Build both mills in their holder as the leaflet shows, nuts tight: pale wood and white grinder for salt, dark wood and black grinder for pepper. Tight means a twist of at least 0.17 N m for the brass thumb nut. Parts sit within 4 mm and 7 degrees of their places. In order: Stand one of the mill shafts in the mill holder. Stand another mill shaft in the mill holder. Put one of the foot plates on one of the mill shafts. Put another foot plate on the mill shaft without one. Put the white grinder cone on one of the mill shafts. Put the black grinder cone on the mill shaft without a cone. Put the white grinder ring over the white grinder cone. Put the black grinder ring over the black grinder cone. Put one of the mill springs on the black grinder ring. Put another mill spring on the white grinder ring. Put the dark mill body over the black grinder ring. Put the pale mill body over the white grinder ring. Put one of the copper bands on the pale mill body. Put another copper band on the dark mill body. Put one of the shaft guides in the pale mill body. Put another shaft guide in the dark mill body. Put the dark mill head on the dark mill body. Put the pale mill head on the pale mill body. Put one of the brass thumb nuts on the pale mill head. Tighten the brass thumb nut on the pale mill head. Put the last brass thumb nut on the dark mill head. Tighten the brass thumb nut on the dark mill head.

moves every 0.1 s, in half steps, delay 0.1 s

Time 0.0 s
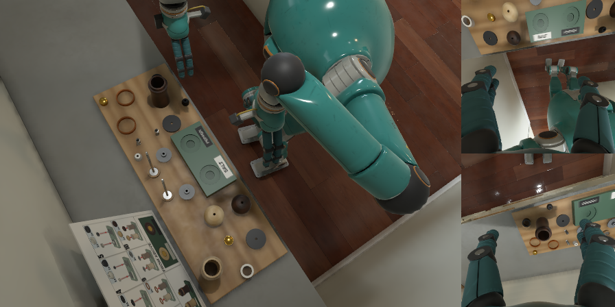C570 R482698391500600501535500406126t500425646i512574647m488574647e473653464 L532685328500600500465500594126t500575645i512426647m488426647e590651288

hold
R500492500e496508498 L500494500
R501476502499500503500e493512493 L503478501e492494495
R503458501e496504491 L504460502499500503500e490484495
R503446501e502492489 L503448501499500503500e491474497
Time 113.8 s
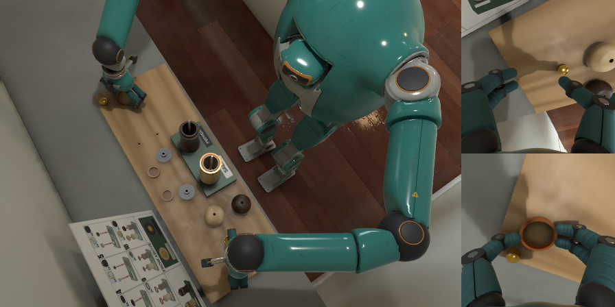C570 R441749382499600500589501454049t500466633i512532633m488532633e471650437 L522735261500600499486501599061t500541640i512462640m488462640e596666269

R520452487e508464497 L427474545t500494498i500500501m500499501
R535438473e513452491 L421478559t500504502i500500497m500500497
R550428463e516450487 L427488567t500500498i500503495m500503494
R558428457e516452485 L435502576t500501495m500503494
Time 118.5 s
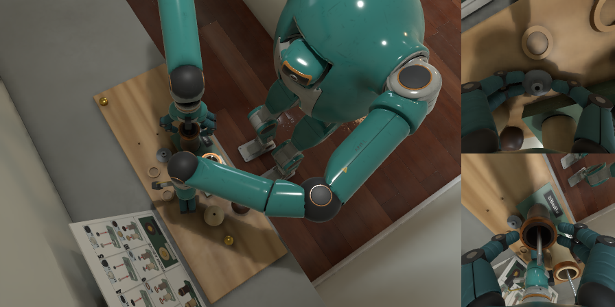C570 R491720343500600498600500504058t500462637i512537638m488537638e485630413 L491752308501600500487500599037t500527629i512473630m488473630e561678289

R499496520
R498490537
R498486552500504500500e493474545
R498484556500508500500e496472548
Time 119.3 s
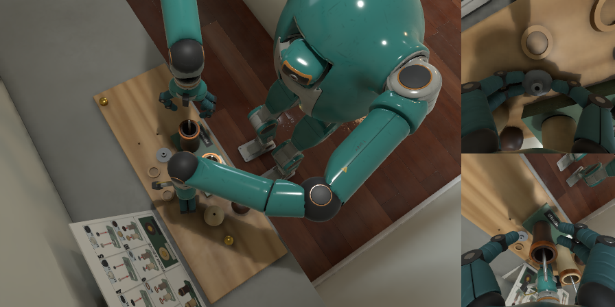C570 R490716357500600498599500488058t500462637i512537638m488537638e484624424 L491752308501600500487500599037t500527629i512473630m488473630e561678289

R496494517500538500500e505486511
R496494517500538500500e505486511
R495494515502538499500e505486508
R494492513502538499500e507484510
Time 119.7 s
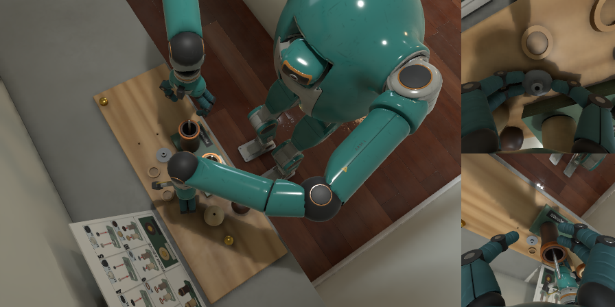C570 R489714360499600498592500460058t500462637i512537638m488537638e485620427 L491752308501600500487500599037t500527629i512473630m488473630e561678289

R493492514500538500500e507486510
R493492514500538500500e507486510
R492492513500536500500e507486510
R489496512502536499500
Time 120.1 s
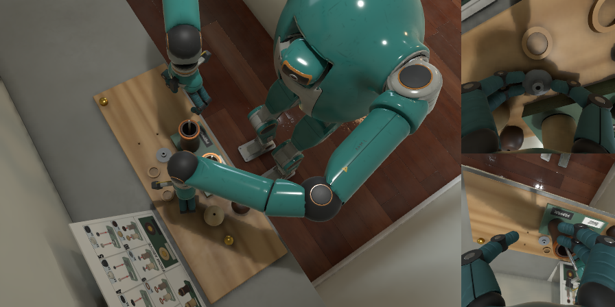C570 R488713364499600499576500435058t500462637i512537638m488537638e486617429 L491751308501600500487500599036t500527629i512474630m488473630e561678289

R487492509500538500500
R487496509500538500500
R486496507500538500500
R483496504500538500500e508490497
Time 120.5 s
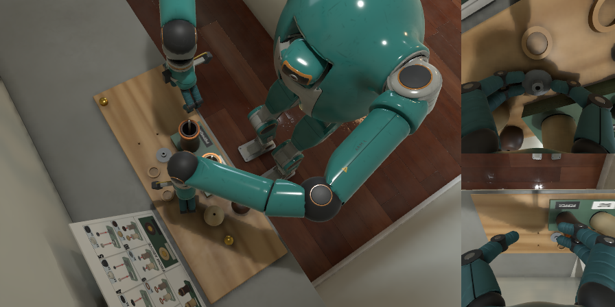C570 R485712366499600499555500416058t500462637i512537638m488537638e487615431 L491751308501600500487500599036t500527629i512473630m488473630e561678289

R482500502500538500500
R482502502500536500500
R481502500500538500500
R483504499500538500500e494508502
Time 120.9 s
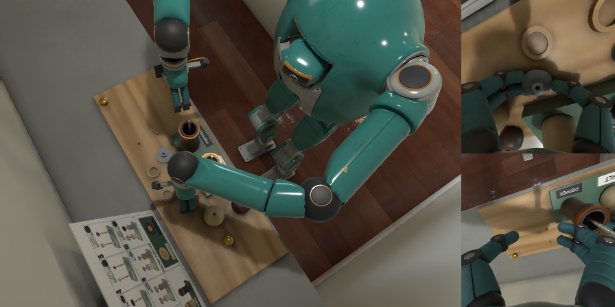C570 R481712366499600500525500403058t500462637i512537638m488537638e488614430 L491751308501600500487500599036t500527629i512473630m488473630e561678289

R483506496502538499500e492512498
R483508496502538499500
R485508495500538500500
R485508495500538500500e490516499
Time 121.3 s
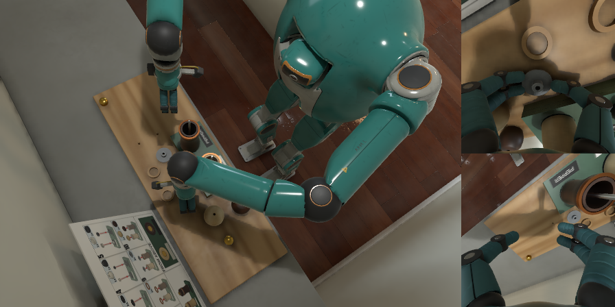C570 R477713366499600501496501400058t500462637i512537638m488537638e487616429 L491751308501600500487500599036t500527629i512473630m488473630e561678289

R486510497500536500500e490516499
R486510497500536500500e496510493 L500502500
R488514496500538500500e496510491 L502494499
R487512494500538500500e491516497 L502480499500498500500
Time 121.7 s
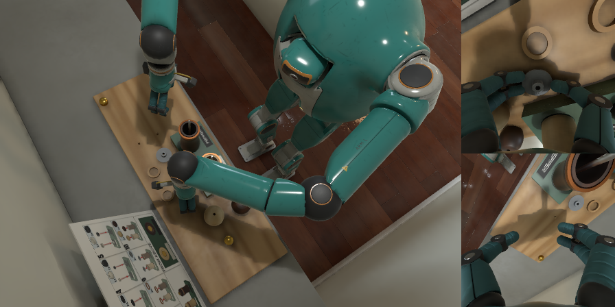C570 R475715365499600501471501404058t500462637i512537638m488537638e486619428 L491751308501600500487500599036t500527629i512474630m488473630e561678289

R488510496500538500500e492514498 L500462500498490501500
R488512496500538500500e497508492 L504452499500482500500
R488512496498536501500 L511436495501474502500
R490514495500538500500e496510493 L518428491500466500500
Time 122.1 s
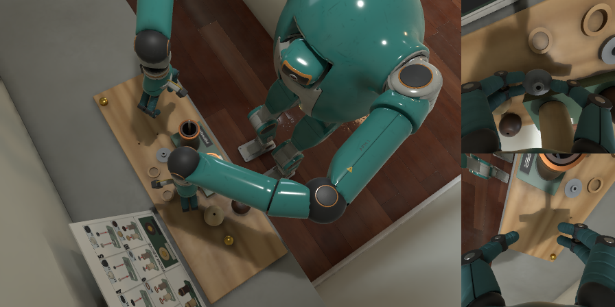C570 R472718364500600501445501417058t500462637i512537638m488537638e484621427 L492742307500600500477500597036t500527629i512474630m488473630e562674287

R490512495500538500500e491518497 L520422490498462501500
R490514495500538500500 L525422491500462500500
R488510496498538501500 L528418491500462500500
R491518497500536500500 L533428495500462500500
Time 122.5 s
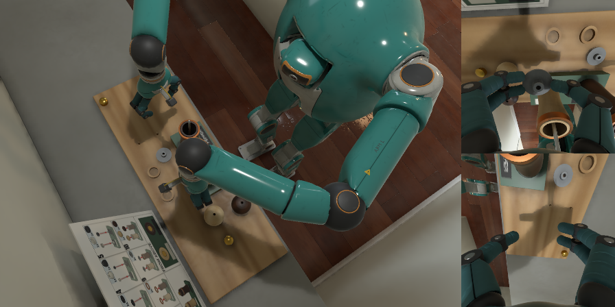C570 R469721363500600501421500439058t500462637i512537638m488537638e483624425 L498723305499600499448501585036t500527629i512474630m488473630e568663282

R491516497500536500500e494514494 L532424501500462500500
R491512494500538500500e492518498 L532424505500462500500
R491514497500538500500e496512493 L532432520500462500500
R491514497500538500500 L528440536500464500500
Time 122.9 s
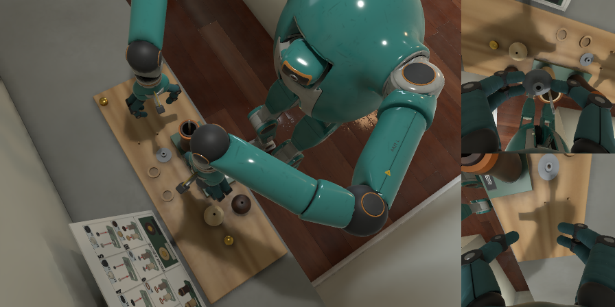C570 R467724362500600502408501461058t500462637i512537638m488537638e482627424 L504708306498600498428500569036t500527629i512474630m488473630e572657279

R491516497500538500500 L518466550499466498500
R490512495498538501500e497510495 L506484556499470498500
R492516495498538501500e492518498 L500500548500478500500
R492516495500536500500 L497506528500488500500
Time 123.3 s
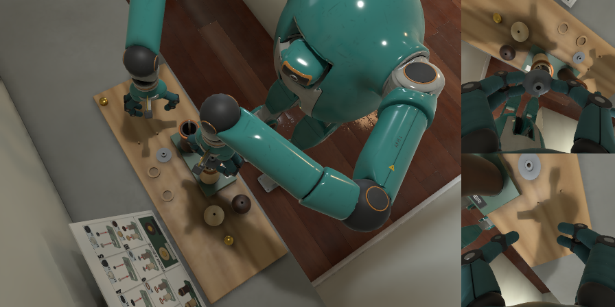C570 R465727361500600501401500489058t500462637i512537638m488537638e482629422 L507702317499600497413501550036t500527629i512474630m488473630e571652281

R492514495500536500500 L498504511502494499500
R492514495500538500500 L499502503
R492516495500538500500e495516496
R491516497500538500500e493518497
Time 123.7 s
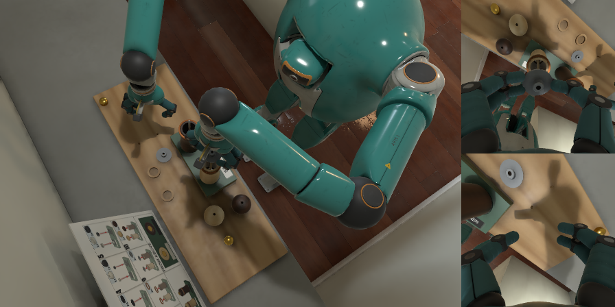C570 R464731360500600501402500521058t500462637i512537638m488537638e481633421 L507703319499600497411501546036t500527629i512474630m488473630e569652282

R492516498500538500500e497512495
R493516497498538501500
R495516496498536501500
R495514496500534500500 L500498500498500501500
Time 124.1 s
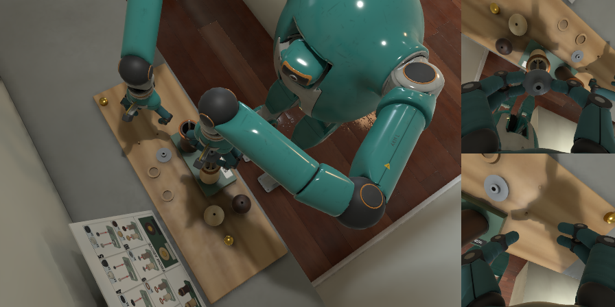C570 R462734359500600500412500548058t500462637i512537638m488537638e480635419 L507703319499600497411501546036t500527629i512474630m488473630e569652282

R495512496500528500500e496514498
R494508499500520500500e495514503
R497504499500510500500e497508502
Re498502501
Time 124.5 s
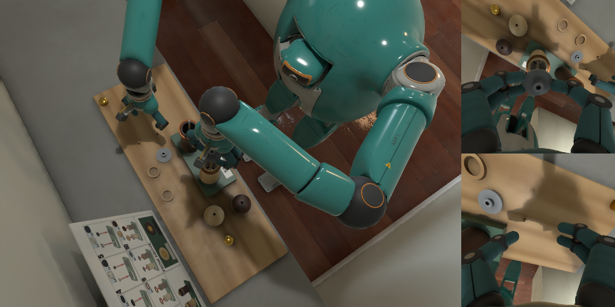C570 R461736359500600501421500561058t500462637i512537638m488537638e480637419 L506702319499600497411500546036t500527629i512474630m488473630e569652282

hold
hold
hold
hold
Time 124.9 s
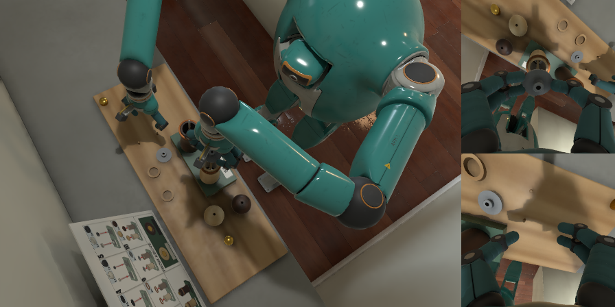C570 R461736359500600501421500561058t500462637i512537638m488537638e479637419 L506702319499600497411500546036t500527629i512474630m488473630e569652282

L500504500504500502500
L500506500507500507500
L501508497509500511500
L501510497509500511500
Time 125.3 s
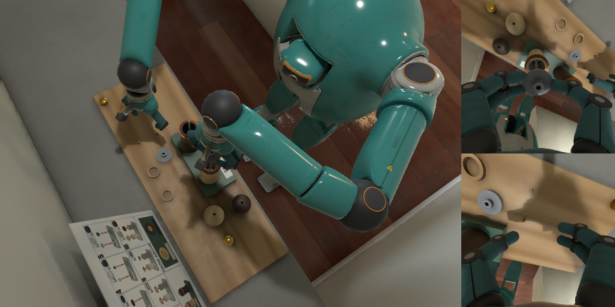C570 R461736359500600501421500561058t500462637i512537638m488537638e479637419 L506704319494600501411494546036t500527629i512474630m488473630e572654280

L500514500
L500518500
L498522501
L500528500
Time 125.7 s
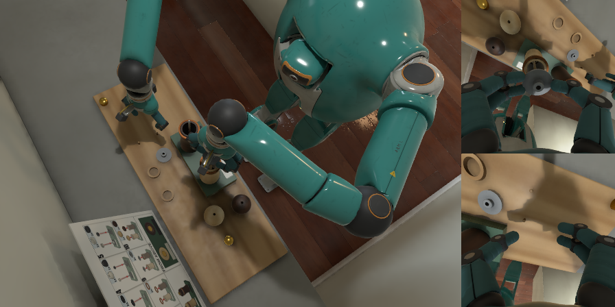C570 R461736359500600501421500561058t500462637i512537638m488537638e479637419 L506707319492600503412491546036t500527629i512474630m488473630e574655278

L500538500
L500542500
L500534500501500502500
L500524500
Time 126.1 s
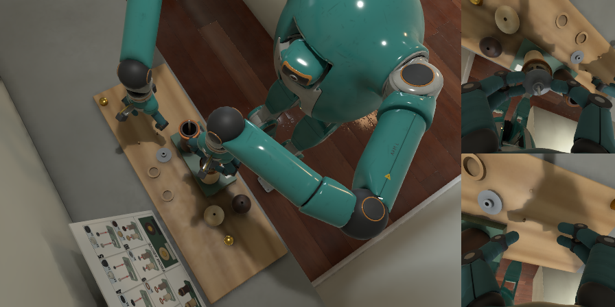C570 R461736359500600501421500561058t500462637i512537638m488537638e479637419 L506715319492600504412491546036t500527629i512474630m488473630e574659278

L500512500
hold
hold
R491504482t500502497i500496494m500496494 L500502500
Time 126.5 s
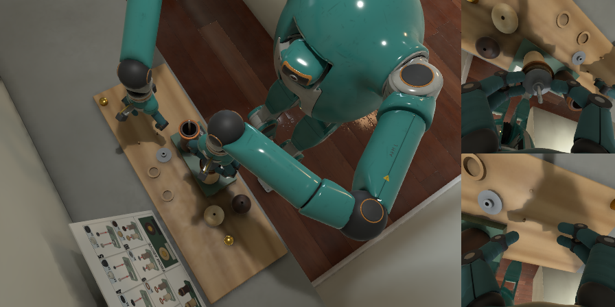C570 R461736359500600501421500561058t500462637i512537638m488537638e479637419 L506717319491600504412490546036t500527629i512474630m488473630e574661278

R482508462t500505493i500495493m500495493 Lt500499500i500501500m500501500
R487516432i500496494m500496494 Lt500501500i500499500m500499500
R499522415i500496497m500496497 Lt500502500i500498500m500498500
R535524418 Lt500504500i500496500m500496500
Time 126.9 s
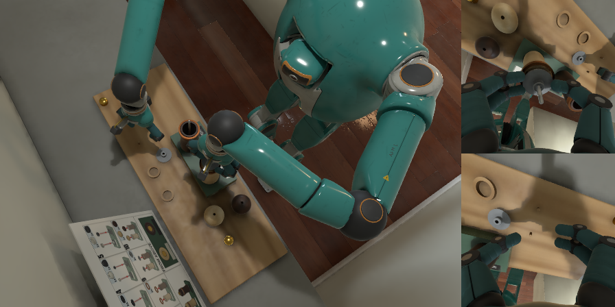C570 R459738348501600501421500561048t500466630i512532631m488532631e481643412 L506717319491600504412490546037t500527630i512473630m488473631e574661278

R564522437t500501500e533514445 L501500497t500505501i500495501m500495501
R564514463t500502500 L494494487t500508506i500491507m500492507
R551508483t500500502i500498500m500498500 L486490471t500507506
R527506497t500502501i500497499m500497499 L476486456
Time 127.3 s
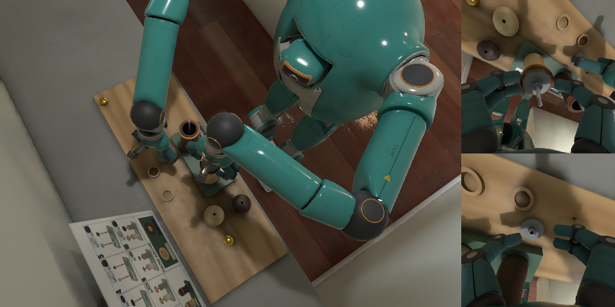C570 R470742336500600501421499561045t500468630i512530631m488530630e487649400 L505716317491600504412490546051t500534633i512466634m488466635e574661278

R507502500t500499500i500499500m500499500 L474484445499498498500
R500500500t500502498i500499499m500499499 L494490447498494497500
Rt500499499i500501500m500501500 L523502454497490495500
Rt500501500i500502501m500502501 L554516465496486493500t500501500e545494478
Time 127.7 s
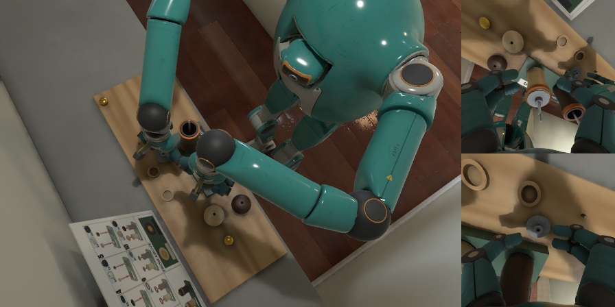C570 R472743336500600501421500561042t500468630i512528630m488528630e487648399 L503714306493600503410493543057t500537636i512463637m488463637e575660277

Rt500501500i500502501m500502501 L577530471497482492500e559496473
L585540480499482491500
L582550487499486491500
L568564491498492494500
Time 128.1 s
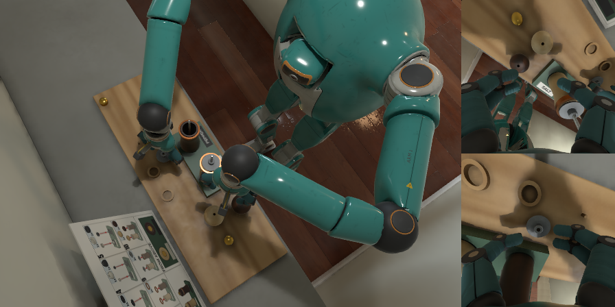C570 R473743336500600501421500561043t500469630i512529631m488529631e487648399 L520721301499600500405499532057t500538636i512463637m488463637e587659272

L554570491
L531560496
L513542498
L503522501
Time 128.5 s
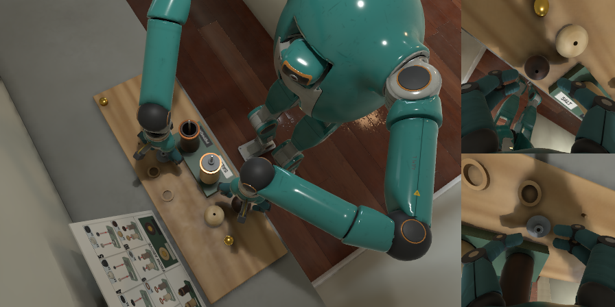C570 R473743336500600501421500561043t500469630i512529631m488529631e487648399 L529735300500600500405500530057t500538636i512463637m488463637e596665269

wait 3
L500500500
hold
hold
R500518500
R499538498
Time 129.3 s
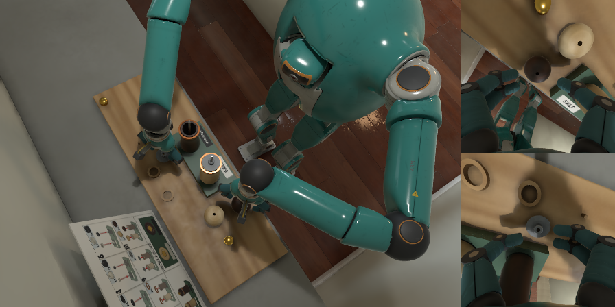C570 R473743336500600501421500561043t500469630i512529631m488529631e487648399 L530736300501600500405501530057t500538636i512463637m488463637e596666269

R497542499
R500532500
R500516500
hold
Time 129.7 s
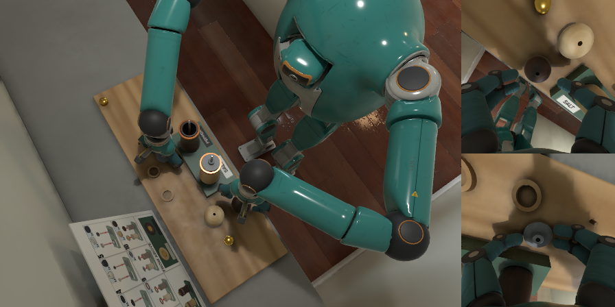C570 R472750336500600501421500561043t500469630i512529631m488529631e487654398 L530736300501600500405501530057t500538636i512463637m488463637e596666269

R500500500
hold
hold
Rt500505500i500496500m500496500
Rt500506500i500495500m500495500
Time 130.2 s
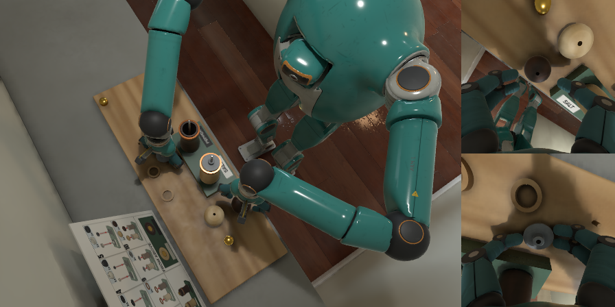C570 R472751336500600501421500561042t500470630i512529631m488529631e487654398 L530736300500600500405501530057t500538636i512463637m488463637e596666269

Ri500495500m500495500
Rt500500499i500499499m500499499
Rt500502498i500498498m500498498
Rt500503498i500497498m500497498
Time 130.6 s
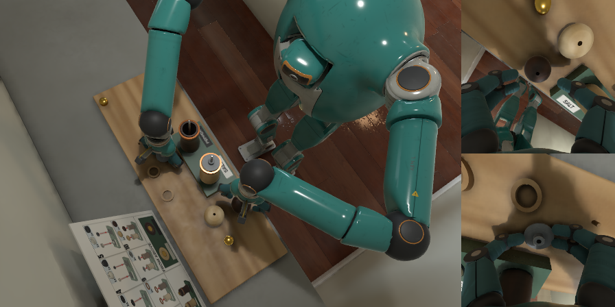C570 R472751336500600501421500561039t500471630i512527631m488527631e487654398 L530736300500600500405501530057t500538636i512463637m488463637e596666269

hold
Rt500504499
hold
hold
R500490500
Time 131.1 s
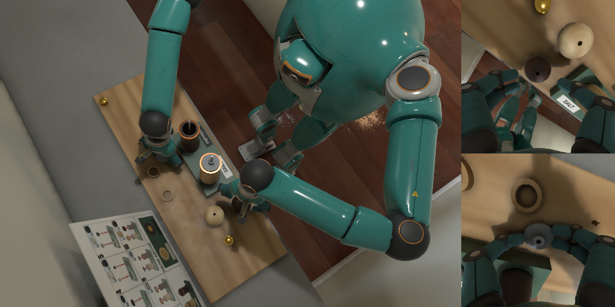C570 R472751336500600501421500561038t500472629i512527630m488527630e487654398 L530736300500600500405501530057t500538636i512463637m488463637e596666269

R500476500
R500458500
R500440500e502454511
R501420502498502501500e504440514
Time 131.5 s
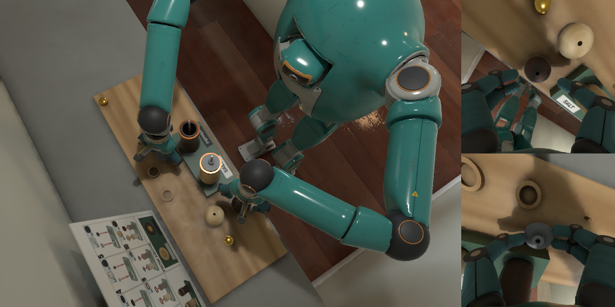C570 R472744336500600500421500561037t500473629i512527630m488527630e487650399 L530736300500600500405501530057t500538636i512463637m488463637e596666269

R504404502e504436521
R507392503e506434524
R510396505499498498500e508438523
R513394506e512438526
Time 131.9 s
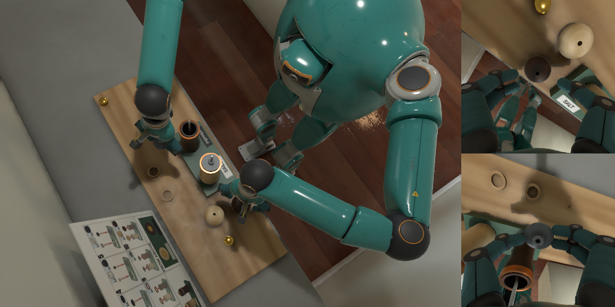C570 R474720337500600499421500561037t500473629i512527630m488527630e489633405 L530737300501600500405501530057t500538636i512463637m488463637e596666269

R522394507e516438528
R535410513500500500500e517442530
R544436517e516450528
R554464520e513458527
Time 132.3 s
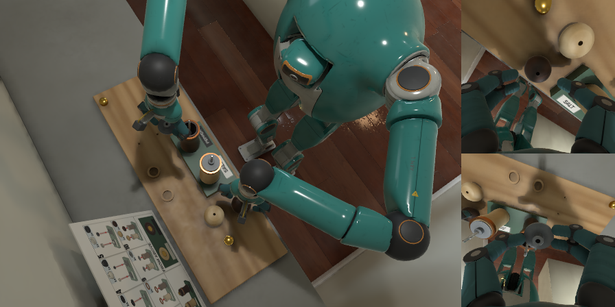C570 R479702339499600498421501561037t500473629i512527630m488527630e491623410 L530736300501600500405501530057t500538636i512463637m488463637e596666269

R559502524499500498500e510470520
R545512518e508480512
R529512512e504490507
R514514507
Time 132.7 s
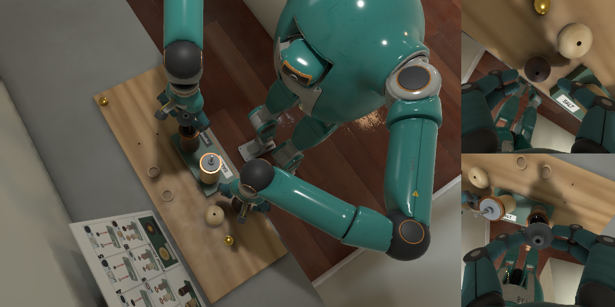C570 R491702343500600497421501561037t500473629i512527630m488527630e494616414 L530737300501600500405501530057t500538636i512463637m488463637e596666269

hold
hold
hold
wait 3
R499504498499502496500 L500516500
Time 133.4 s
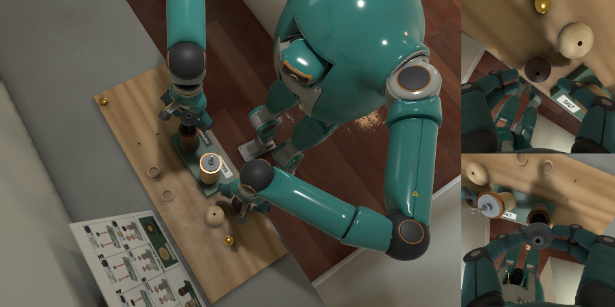C570 R491702344500600497421502561037t500473629i512527630m488527630e494615414 L530736300501600500405501530057t500538636i512463637m488463637e596666269

R499508498498502494500 L502532499
R497512499497500492500 L502546499
R497510499496500493500 L500548500
R500514500498500497500 L500540500
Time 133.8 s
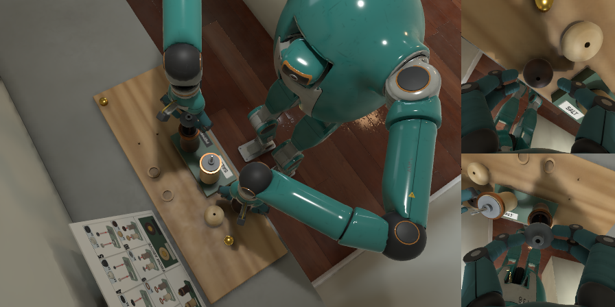C570 R491704343505600496421506561037t500473629i512527630m488527630e491618415 L530744300501600500405501530058t500538636i512463637m488463637e595670270

R502518499 L500526500
R500526500 L500512500
R498532501 L500504500
R500536500
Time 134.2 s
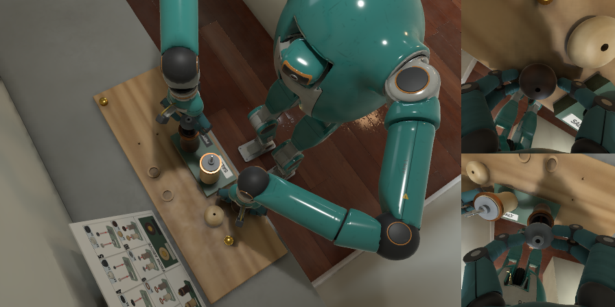C570 R491708343505600495421507561037t500473629i512527630m488527630e490620415 L530749300501600500405501530058t500538636i512463637m488463637e595672270

R500536500
R500530500
R500520500
R500510500
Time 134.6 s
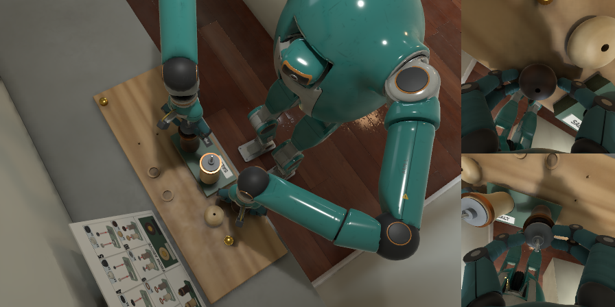C570 R491715343506600495421507561037t500473629i512527630m488527630e489623413 L530749300501600500405501530058t500538636i512463637m488463637e595672270

hold
hold
hold
R500502500t500502499i500498500m500499500 Lt500496495i500505494m500504494
Rt500499500i500499500m500499500 Lt500495493m500504493
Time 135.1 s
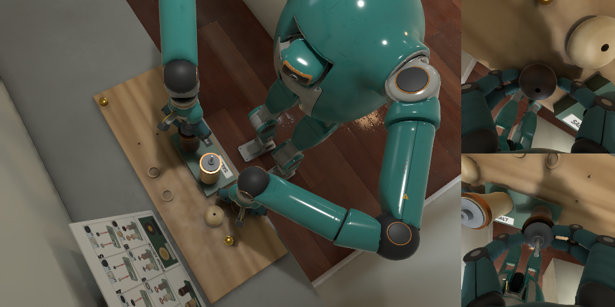C570 R491717343505600495421507561037t500473629i512527630m488527630e489624413 L530749300500600500405501530057t500538636i512463637m488464637e595672270

Rt500498500i500502500m500502500 Li500505494m500504494
Rt500497500i500503500m500503500 Lt500499500i500499500m500504498
Rt500496500i500505500m500505500 Lt500501505i500501501m500501501
Lt500497504i500503500m500502501
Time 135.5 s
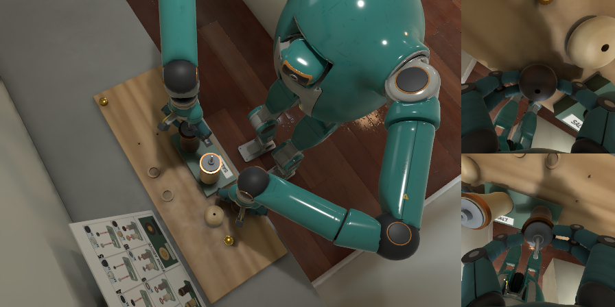C570 R491717343505600495421507561043t500470629i512529630m488529630e489624413 L530749300501600500405501530051t500535632i512466632m488468631e595672270

Lt500493501i500506499m500504500
Lm500504499
Rt500499500 Lt500492496i500507497m500505497
hold
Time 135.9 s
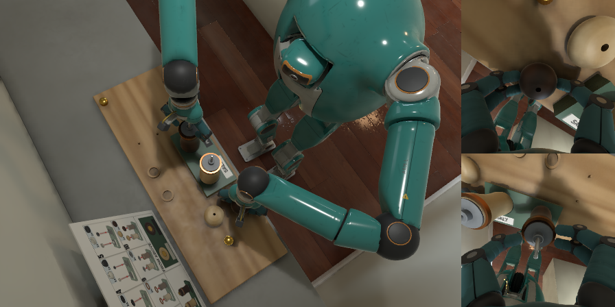C570 R491717343505600495421507561047t500468629i512532630m488532630e489624413 L530749300500600500405500530048t500534634i512468632m488469632e595672270

hold
R500484500 L500490500t500493497i500506498m500504499
R500466500 L500476500500498500500
R498442504e512470514 L498460501498492501500
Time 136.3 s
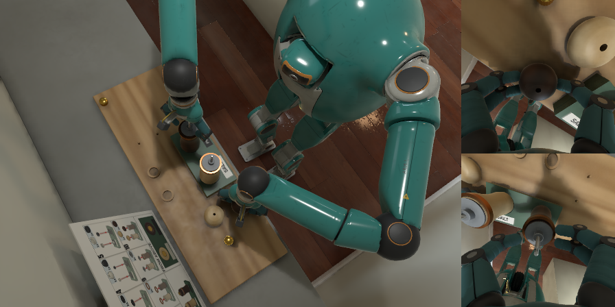C570 R491713343505600495421507561048t500467629i512532630m488532630e489622414 L530746299500600500404501529047t500534633i512468631m488469631e595671270

R490426511 L501448504500484500500
R475426528 L499428510500474500500
R460440548 L498414518501466502500
R448456563 L494408528501464502500e491454501
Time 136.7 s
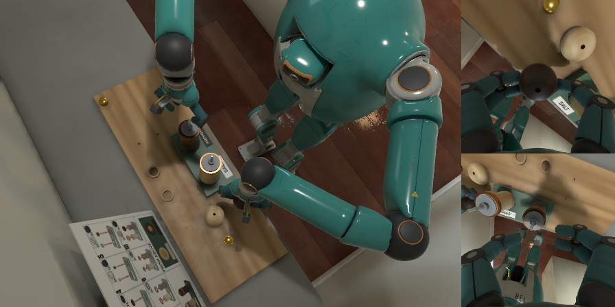C570 R487700347505600495421507561048t500467629i512532630m488532630e490617419 L530734301500600499401500515047t500534633i512468631m488469631e596667269

R440474570502500499500e485492565 L494410535500462500500e482454505
R435488573e484498563 L492414543499462498500e470460510
R437494572e485504565 L485414550500464500500e462462515
R437506572e484512560 L478424557502464499500e454464521
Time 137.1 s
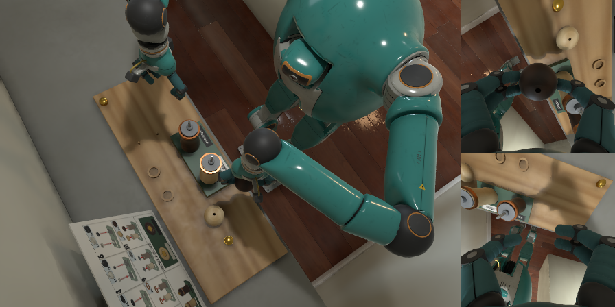C570 R474694363506600495421508561048t500467629i512532630m488532630e487615434 L528714309499600499401499486047t500534633i512468631m488469631e592657270

R439508568e486512552 L471430562500462500500
R453506552 L462438566500462500500
R471506536 L454452568500462500500
R487500516 L444462568500462500500
